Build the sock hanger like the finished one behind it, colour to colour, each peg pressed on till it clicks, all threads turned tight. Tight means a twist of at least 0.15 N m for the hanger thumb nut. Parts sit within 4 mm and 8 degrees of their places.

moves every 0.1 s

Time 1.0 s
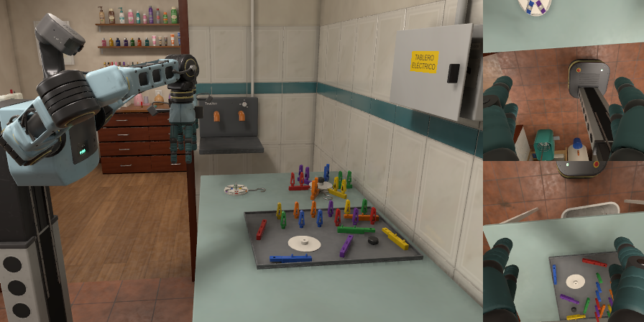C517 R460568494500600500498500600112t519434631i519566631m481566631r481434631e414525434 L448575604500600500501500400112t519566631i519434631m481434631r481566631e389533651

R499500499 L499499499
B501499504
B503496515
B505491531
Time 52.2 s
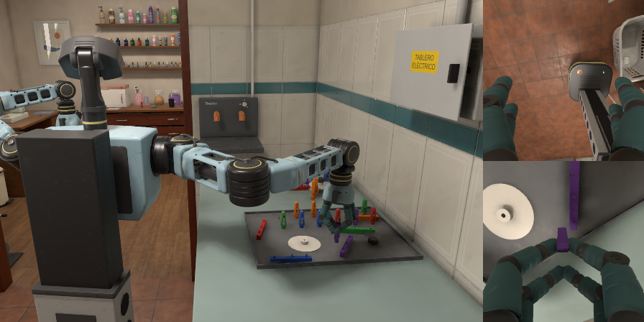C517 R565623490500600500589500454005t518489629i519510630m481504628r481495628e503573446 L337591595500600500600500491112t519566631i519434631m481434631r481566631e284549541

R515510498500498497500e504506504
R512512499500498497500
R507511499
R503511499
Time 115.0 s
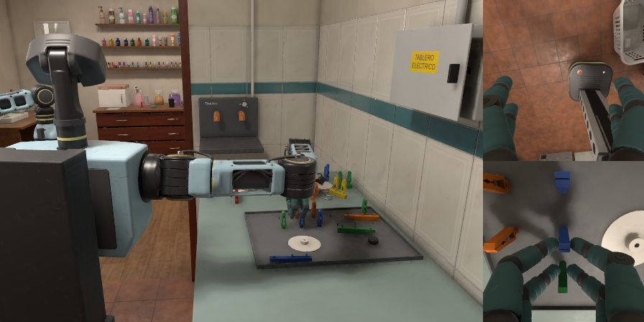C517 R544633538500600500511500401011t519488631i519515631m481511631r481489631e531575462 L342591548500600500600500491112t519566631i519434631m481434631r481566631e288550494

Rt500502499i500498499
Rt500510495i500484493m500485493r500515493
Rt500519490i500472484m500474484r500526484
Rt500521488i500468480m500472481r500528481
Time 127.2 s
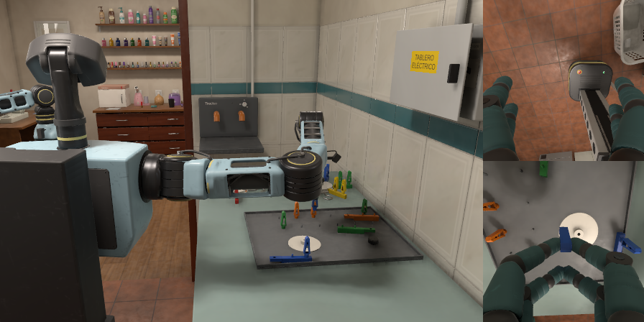C517 R550609519502600501503501400005t519492630i519513631m481505627r481495627e531569446 L342591548500600500600500491112t519566631i519434631m481434631r481566631e289549494

R467500426499500502500
R467501427t499522488i500462474
R468504428
R471509434
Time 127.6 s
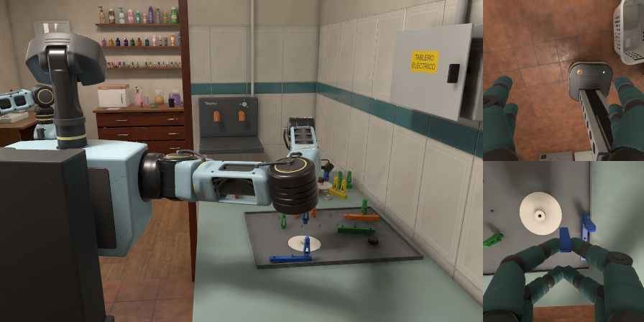C517 R538609493502600501503501400005t518492630i519513631m481505627r481495627e524566421 L341591548500600500600500491112t519566631i519434631m481434631r481566631e289549494

R475516444e467501447
R480523457
R486529471
R492529483
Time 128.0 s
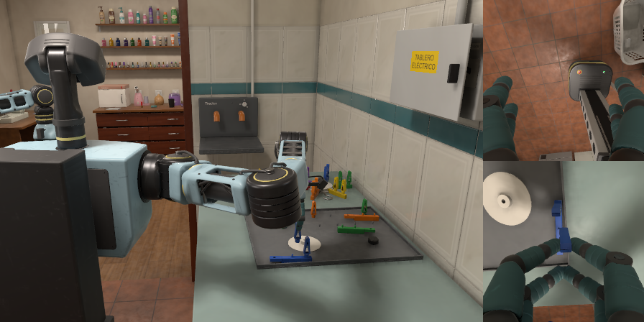C517 R532617480501600500503500400005t518492630i519513631m481505627r481495627e514566407 L341591548500600500600500491112t519566631i519434631m481434631r481566631e289549494

R496525491
R498517496
R499510498
hold
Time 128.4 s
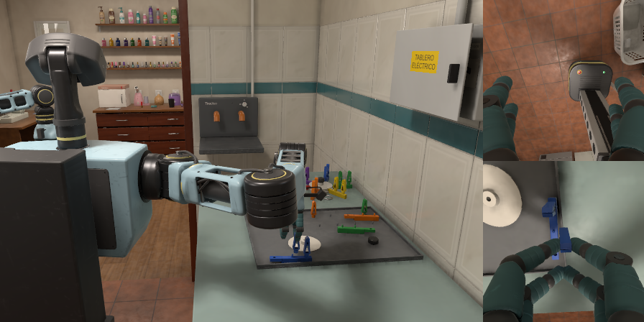C517 R531622479500600500503500400005t518492630i519513631m481505627r481495627e512566405 L341591548500600500600500491112t519566631i519434631m481434631r481566631e289549494

hold
Rt501522488i500461473
hold
Rt501526484i500458466m500469476r500531476
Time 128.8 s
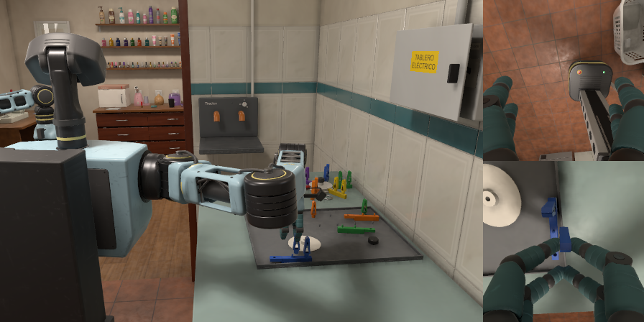C517 R531623479500600500503500400005t519491630i519513631m481505627r481495627e512566405 L341591548500600500600500491112t519566631i519434631m481434631r481566631e289549494

R499501503499500500500t500529480i500454460m500465470r500535470
R497503508498501500500t499530480i500454459m500465469r500535469
R495506513497501500500
R495509515496502499500i500454458m500465469
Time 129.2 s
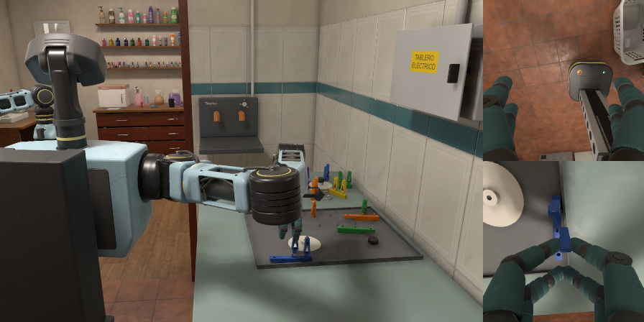C517 R530624482500600497502497400005t518492630i519513631m481505627r481495627e514566407 L341591548500600500600500491112t519566631i519434631m481434631r481566631e289549494

R496511511
R497511506e507503509
R498511502499500500500
R499511500
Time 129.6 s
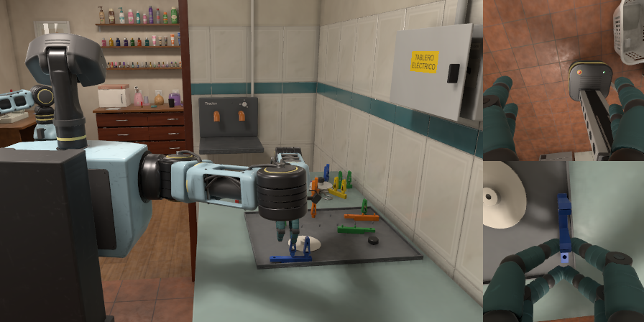C517 R529627484501600495501495400005t518492630i519512631m481505627r481495627e518566411 L341591548500600500600500491112t519566631i519434631m481434631r481566631e289550494

R500512499
R501514499
R501514499
R502513500t501531478i500455461
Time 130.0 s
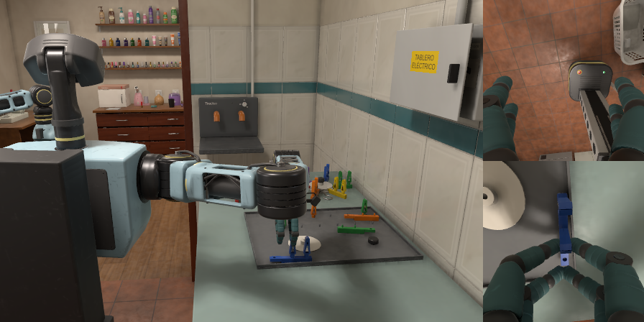C517 R529629484502600495501495400004t518492630i519512631m481505627r481495627e518566412 L341592548500600500600500491112t519566631i519434631m481434631r481566631e289550494

hold
R502511500
hold
R502510499
hold
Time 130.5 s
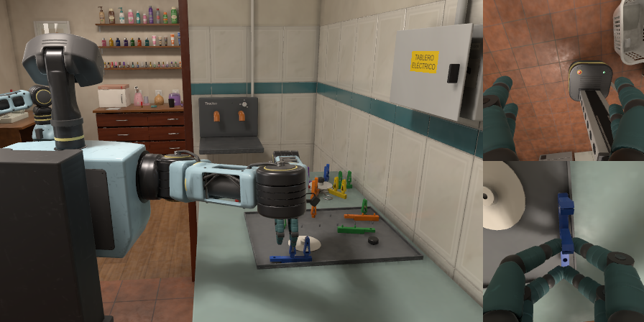C517 R529629484503600495501494400004t519494628i519514631m481505627r481495627e518566412 L341592548501600500600500491112t519566631i519434631m481434631r481566631e289550494

hold
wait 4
R502505499
R502500499t500526484i500455465m500467473r500533473
R502491498501498502500t500524485i500457468m500469476r500531476
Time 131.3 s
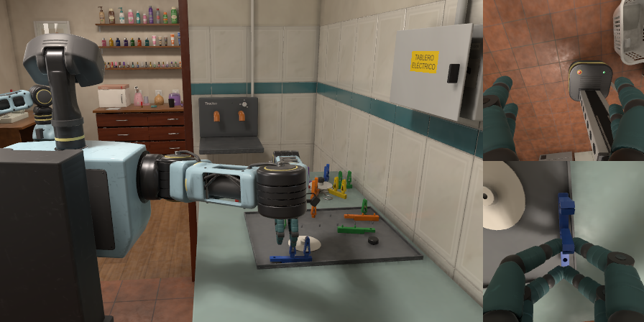C517 R529629485502600494501494400004t519494628i519514631m481505627r481495627e518566412 L341592548500600500600500491112t519566631i519434631m481434631r481566631e289550494

R502480498501495502500t500523486i500458470m500471478r500529478
R502464497501487502500t500523487i500459472m500472479r500528479e497501496
R500450497501478502500t500522487i500460473m500473480r500527480e499505498
R498445502501470502500i500460474m500473481r500527481e503503503
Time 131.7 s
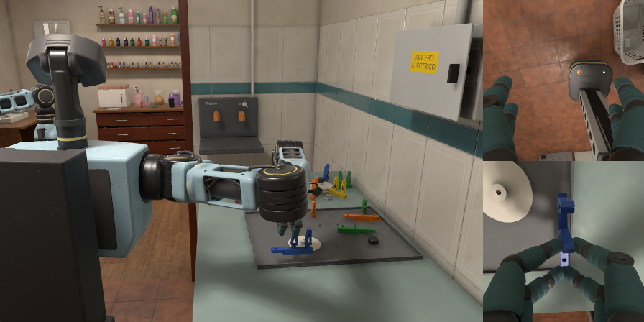C517 R530620484501600496513495401005t519494628i519515631m481505627r481495627e517566411 L342591548500600500600500491112t519566631i519434631m481434631r481566631e289549494

R497447510501466502500t500521488m500474482e508494513
R494457525501468502500i500461474r500526482e516492527
R489468539501474502500e521488540
R484480555501483501500e526493555
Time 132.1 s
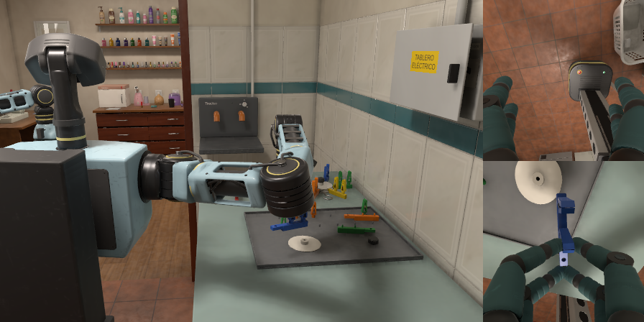C517 R529605491500600497546497411005t519494629i519515632m481505627r481495627e522564418 L341591548500600500600500491112t519566631i519434631m481434631r481566631e289549494

R480490566501491501500
R477496573
R475499576t500520488i500461475m500475482
R475500577502500501500
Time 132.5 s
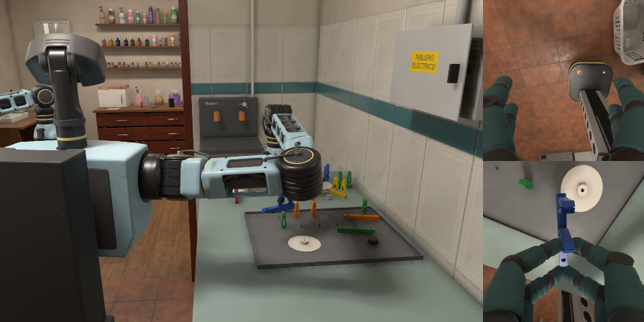C517 R523602513499600497553498415005t519494628i519515632m481505627r481495627e531566441 L342591548500600500600500491112t519566631i519434631m481434631r481566631e289549494

R475500577
R475500577e490522584 Le500500500
R474500576502501500500
R475499576
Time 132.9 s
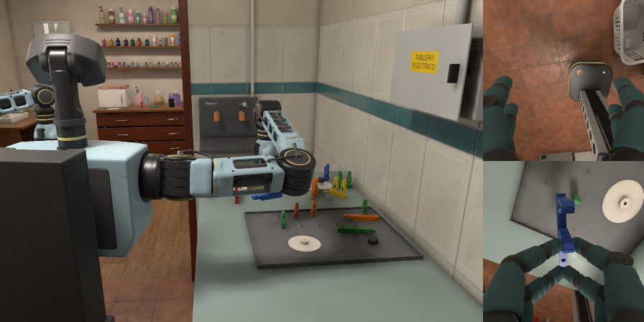C517 R516603539498600498553499415005t519494628i519515632m481505627r481495627e530574469 L342591548500600500600500491112t519566631i519434631m481434631r481566631e289549494

R475498574502500499500e469499571
R478498567e468491561
R481498558503500499500e468489551
R486498544e472491537
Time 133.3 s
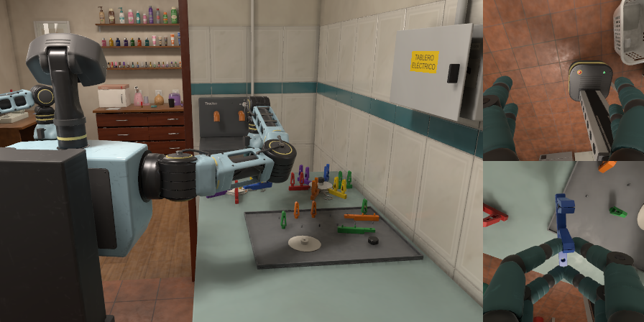C517 R510602562497600498553500415005t519494628i519515632m481505627r481495627e520573491 L341591548500600500600500491112t519566631i519434631m481434631r481566631e288549494

R490499530e479495525
R495499517e487496515
hold
hold
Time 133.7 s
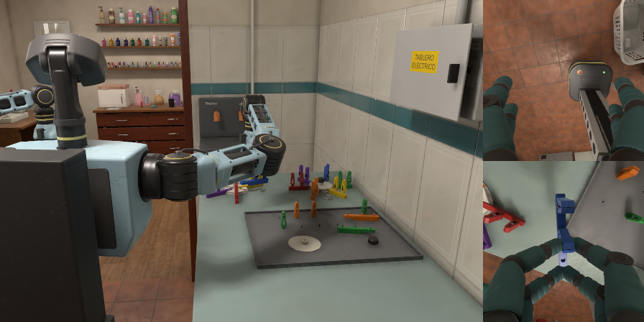C517 R507602570498600500553501415005t519494628i519515632m481505627r481495627e515572497 L341591548500600500600500491112t519566631i519434631m481434631r481566631e288549494

hold
hold
hold
hold
B505501500
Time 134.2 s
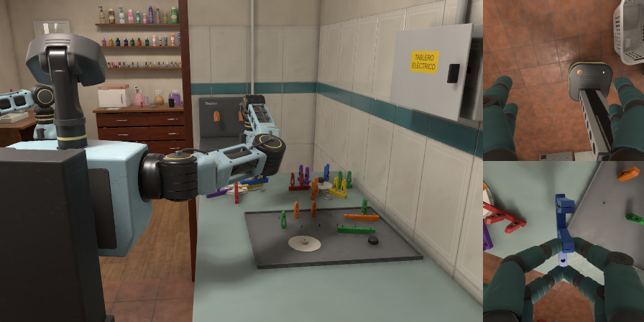C517 R508602570498600500553501415005t519494628i519515632m481505627r481495627e515572497 L341591548500600500600500491112t519566631i519434631m481434631r481566631e288549494

B513502500
B523503501
R499501503 B532504501
B539506501
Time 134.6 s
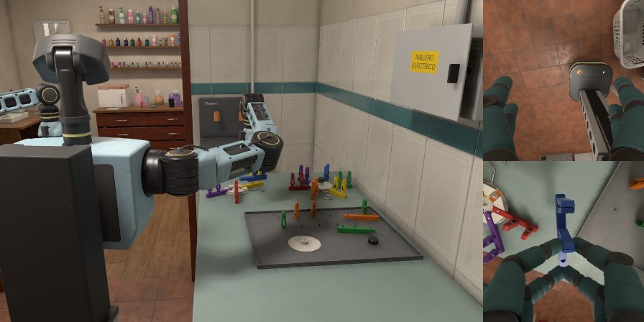C517 R507602581498600500553501415005t519494628i519515632m481505627r481495627e515572507 L341591559500600500600500491112t519566631i519434631m481434631r481566631e288549503

B545507501
B550507502
B552507502
B553507501
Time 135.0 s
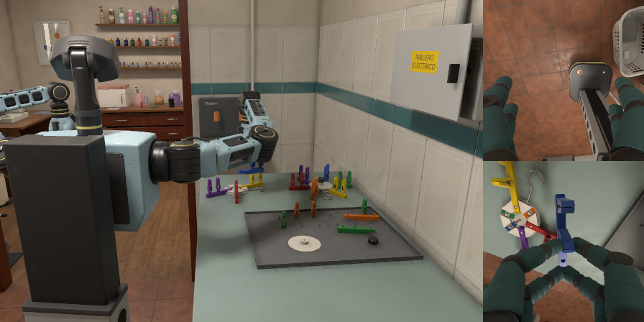C517 R505602604498600500553501415005t519494628i519515632m481505627r481495627e513572528 L339592581500600500600500492112t519566631i519434631m481434631r481566631e287549523

B552508501
B550507502
B546507502
B540506501
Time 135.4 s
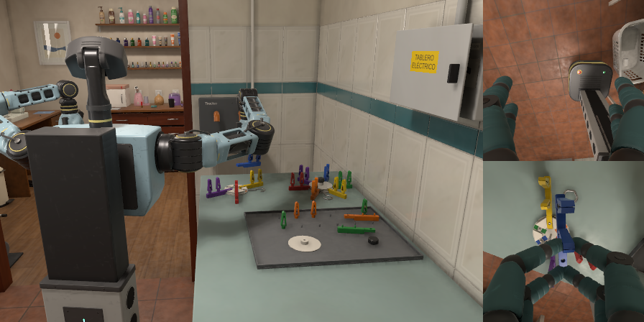C517 R503602626498600500554501416005t519494628i519515632m481505627r481495627e512572550 L337592602500600500600500492112t519566631i519434631m481434631r481566631e285550544

B533505501
B525503501
B515502500
B506501500
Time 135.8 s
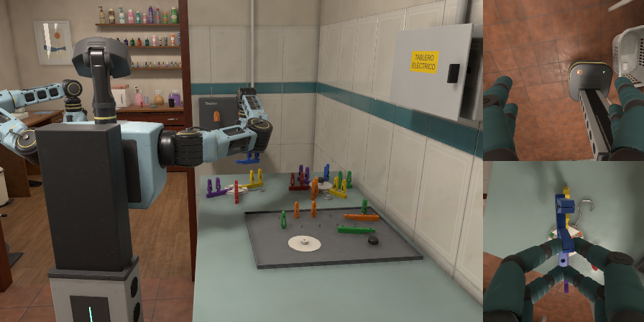C517 R502602636498600500554501416005t519494628i519515632m481505627r481495627e511572562 L336592612500600500600500492112t519566631i519434631m481434631r481566631e284550555

hold
hold
hold
hold
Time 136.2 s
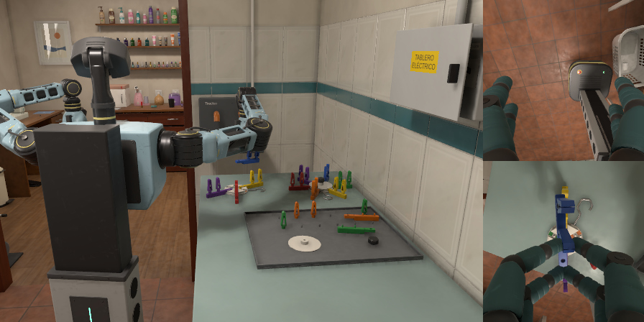C517 R502602635498600500554501416005t519494628i519515632m481505627r481495627e511572562 L336591610500600500600500492112t519566631i519434631m481434631r481566631e284549556

hold
hold
hold
hold
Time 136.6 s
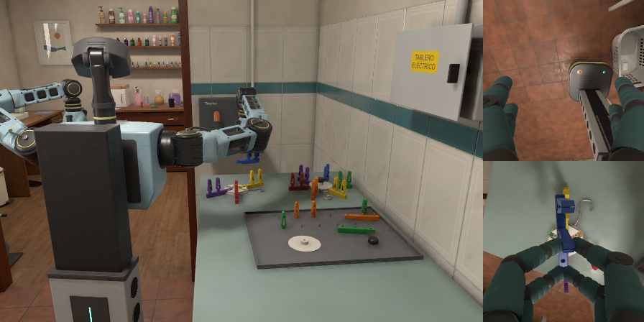C517 R502602635498600500554501416005t519494628i519515632m481505627r481495627e511572562 L336591611500600500600500492112t519566631i519434631m481434631r481566631e284549556

hold
hold
R498500498501494500500
R495499496501486500500
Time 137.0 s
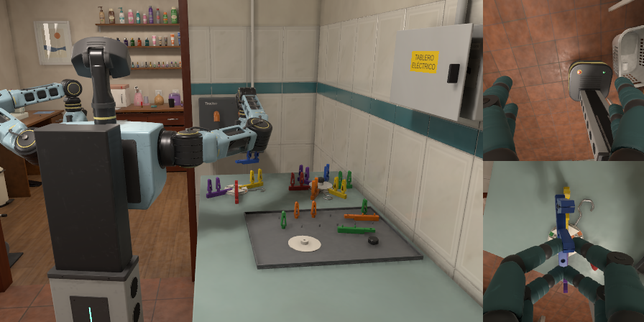C517 R502602635498600501556502417005t519494628i519515632m481505627r481495627e511572562 L336592611500600500600500492112t519566631i519434631m481434631r481566631e284549556

R491499494502473499500
R487499493504460499500
R485500492505448498500
R483501492505440498500
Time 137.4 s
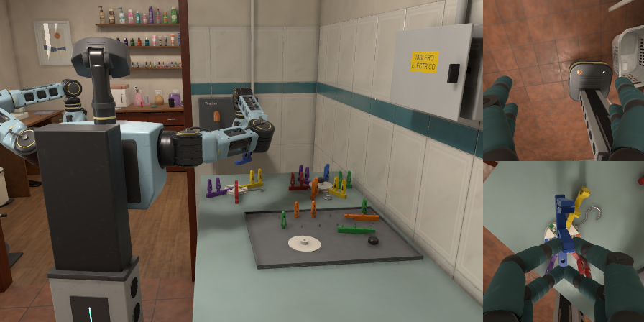C517 R498602633499600504587503451005t519494628i519515632m481505627r481495627e513572560 L336591611500600500600500492112t519566631i519434631m481434631r481566631e284549556

R482501493505436496500
R482501495505434496500
R482500497505433495500
R482500499505433494500
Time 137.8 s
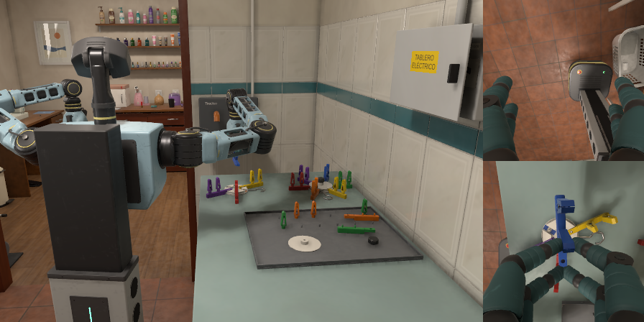C517 R492603632499600509597498523005t519494628i519515632m481505627r481495627e514573558 L336591611500600500600500492112t519566631i519434631m481434631r481566631e284549556

R480501500505437493500
R479503501504442493500
R475508501503451494500
R473513501502461495500
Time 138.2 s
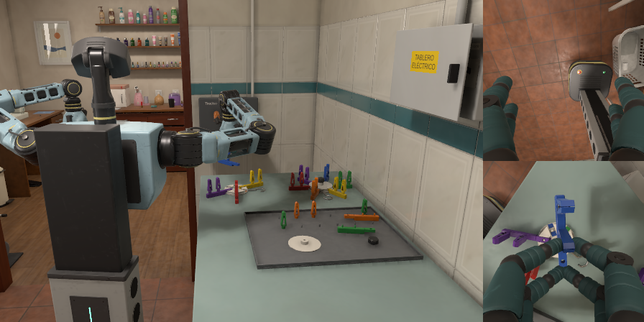C517 R485604633500599513565490576005t519494628i519515632m481505627r481495627e514574559 L336591611500600500600500492112t519566631i519434631m481434631r481566631e284549556

R473520500501473497500
R475526499501482498500
R481532499501490499500
R487537498500494500500
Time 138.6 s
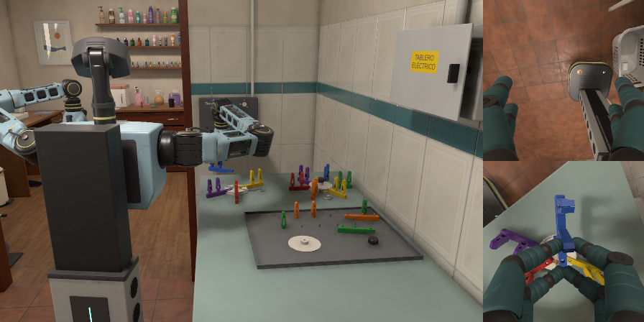C517 R477613634500599514547488587005t519494628i519515632m481505627r481495627e512576560 L336591611500600500600500492112t519566631i519434631m481434631r481566631e284549556

R494538498500497500500
R498537498
R500529499
R500521499
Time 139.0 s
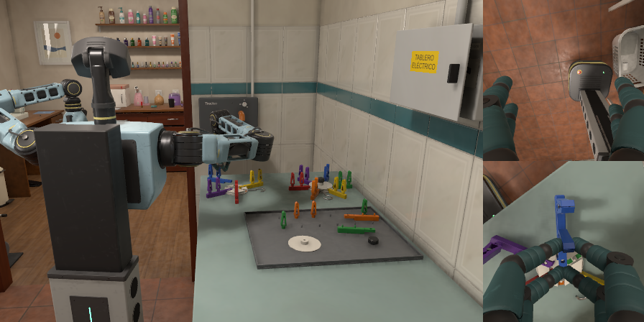C517 R476625634500599514546488588005t519494628i519515632m481505627r481495627e513581560 L336591611500600500600500492112t519566631i519434631m481434631r481566631e284549556

R500512499
hold
hold
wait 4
R500500498
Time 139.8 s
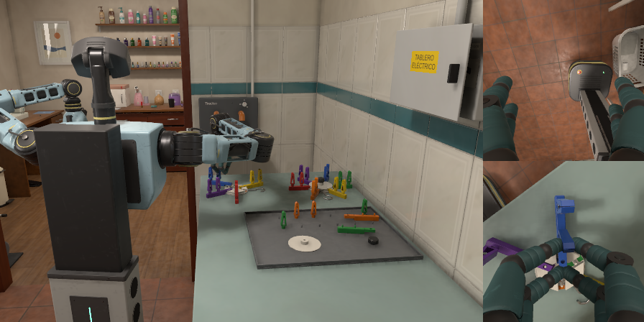C517 R476627634500599514546488588005t519494628i519515632m481505627r481495627e513582559 L336591611500600500600500492112t519566631i519434631m481434631r481566631e284549556

R500501497501500501500
R500502496
R500504496502500501500
R500505497
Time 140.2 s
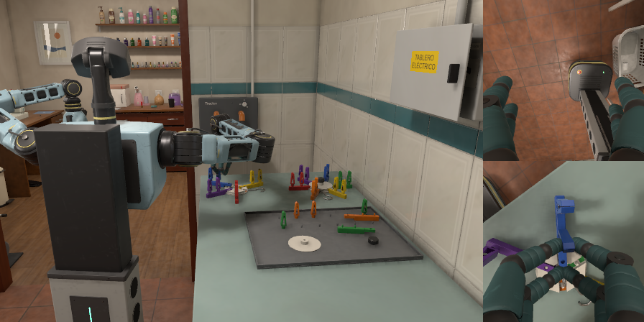C517 R476628633499599515546487588005t519494628i519515632m481505627r481495627e513582558 L336591611500600500600500492112t519566631i519434631m481434631r481566631e284549556

R500507499501501501500
R500507500500502500500
R500506500500503500500
R500504500500503500500
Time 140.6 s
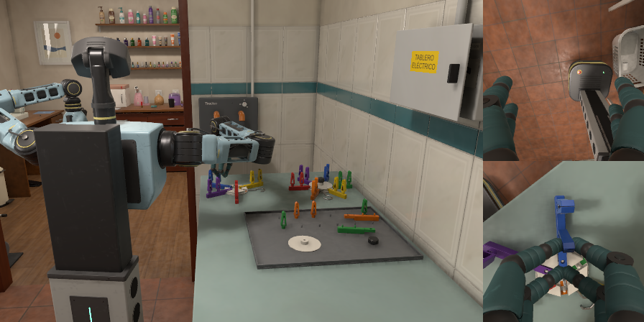C517 R476630633499599515548487587005t519494628i519515632m481505627r481495627e514583558 L336591611500600500600500492112t519566631i519434631m481434631r481566631e284549556

R500502500500503500500
R500501499
hold
R500501499500501500500
hold
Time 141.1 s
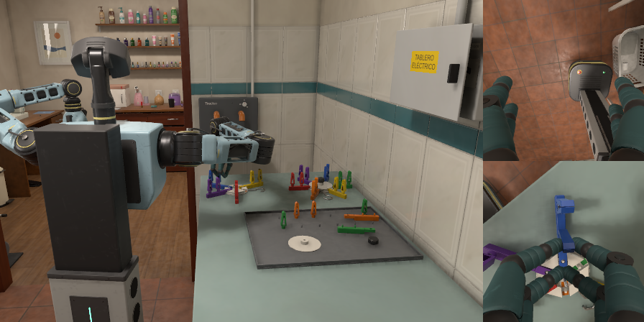C517 R476631633499599516550487586005t519494628i519515632m481505627r481495627e513583558 L336591611500600500600500492112t519566631i519434631m481434631r481566631e284549556

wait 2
Rt500511495i500479490m500486492r500514492
Rt500499500i500499500m500501500r500501500
Rt500498500i500502500m500502500r500498500
Rt500496500i500504500m500504500r500496500
Rt500491501i500506499m500507501r500491501
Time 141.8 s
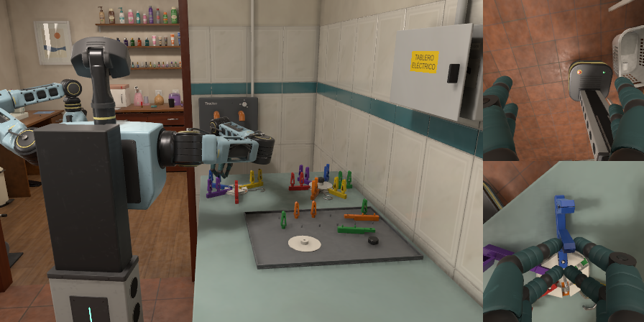C517 R476631634500599515550487586012t519490629i519519632m481509628r481492628e513583558 L336592611500600500600500492112t519566631i519434631m481434631r481566631e284549556

Rt500488502i500506499m500509502r500490502
Rt500491501i500502499m500509502r500491502
Rt500496501i500499500m500507502r500493502
Rt500499501
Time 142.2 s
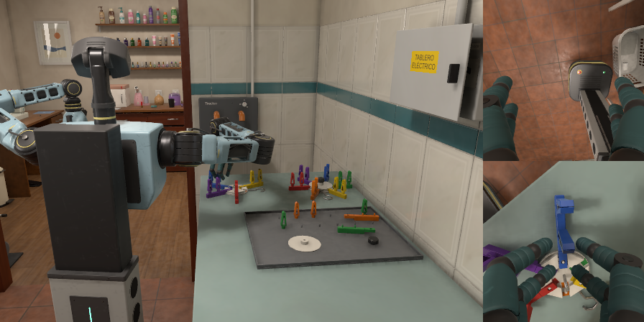C517 R476631633500599515550487586025t519480630i519521631m481518630r481482630e513583558 L336591611500600500600500492112t519566631i519434631m481434631r481566631e284549556

R500499499m500503501r500497501
R500497499
R500493499
R501487498500501500500
R502481496500504501500
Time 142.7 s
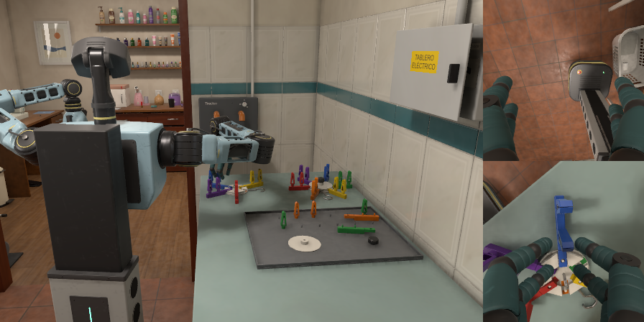C517 R476629633500599515550487585025t519480631i519521631m481520631r481480631e513583558 L336591611500600500600500492112t519566631i519434631m481434631r481566631e284549556

R505476491500512501500
R510475485500522502500t500499500
R515478478500535503500
R521484471500548504500
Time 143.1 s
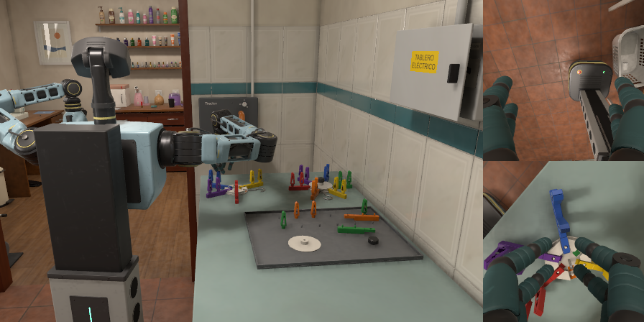C517 R478622630501599516567488573025t519479631i519521631m481520631r481480631e516580555 L336592611500600500600500492112t519566631i519434631m481434631r481566631e284549556

R524491466500559504500
R526496464500565505500
R526499464501569505500
R526499465503570505500
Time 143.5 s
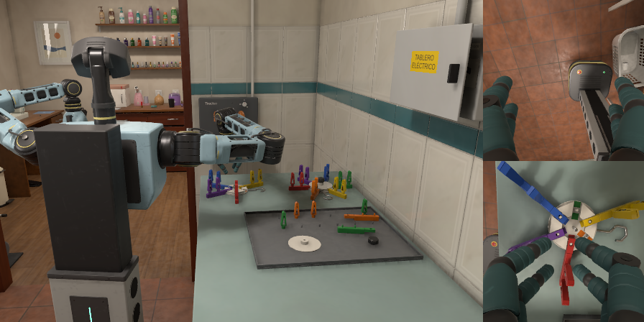C517 R486620619506599514599492513026t519479631i519521631m481520631r481480631e521579546 L336591611500600500600500492112t519566631i519434631m481434631r481566631e284549556

R526500467504571504500
R527500469505571504500
R528500471505571504500
R529500473507571504500
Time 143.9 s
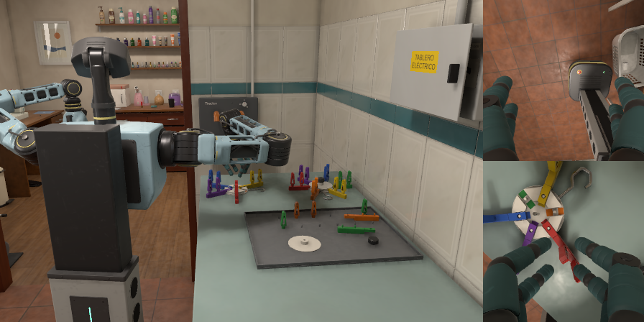C517 R495620608512598513578498438026t519479631i519521631m481520631r481480631e525577535 L336591611500600500600500492112t519566631i519434631m481434631r481566631e284549556

R531500475508570503500
R533500476509570503500
R535500477510570502500
R537499477511570502500
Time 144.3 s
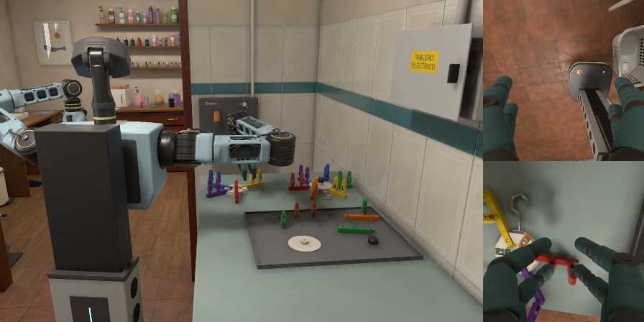C517 R506620600518598511511509401026t519479631i519521631m481520631r481480631e527574525 L336591611500600500600500492112t519566631i519434631m481434631r481566631e284549556

R539499477512570502500
R541498476513570502500
R543498475515569501500e501488468
R544497473516569500500e499490467
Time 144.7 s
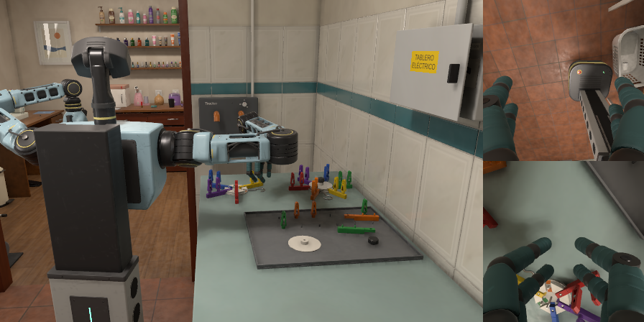C517 R519620592523597508438522425026t519479631i519521631m481520631r481480631e528570514 L336591611500600500600500492112t519566631i519434631m481434631r481566631e284549556

R546497472517569500500
R547497470518569500500
R548497468519568500500
R548496465520568500500
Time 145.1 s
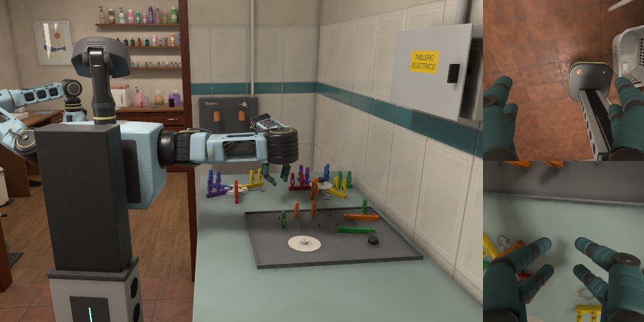C517 R534619583530595507405530495026t519479631i519521631m481520631r481480631e526566503 L336591611500600500600500492112t519566631i519434631m481434631r481566631e284549556

R547496463521568500500e490491464
R546496461522567499500e489495466
R545497460522566499500
R543498459523564498500
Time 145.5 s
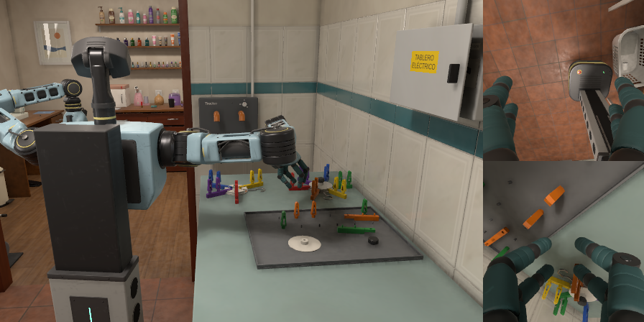C517 R549618570535594505430523568026t519479631i519521631m481520631r481480631e522564491 L336591611500600500600500492112t519566631i519434631m481434631r481566631e284549556

R538501462521558498500
R530504467519549498500
R522505474515537499500
R514506482510525499500
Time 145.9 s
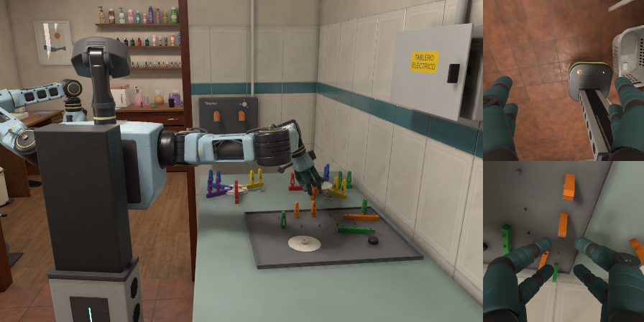C517 R560619559540592503481505598026t519479631i519521631m481520631r481480631e518563483 L336591611500600500600500492112t519566631i519434631m481434631r481566631e284549556

R508505489506515499500e497503494
hold
hold
R499500499
